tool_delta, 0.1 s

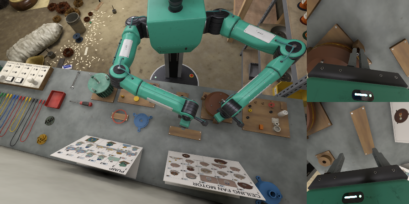R 89 877 230, 0 100 0, -38 0 -93, 80. L 306 958 259, 0 100 0, -88 0 -47, 8. Base. Camera 1810, -11 92 38, 99 12 0

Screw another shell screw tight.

R500500500 L499503500500500545499 B500500500
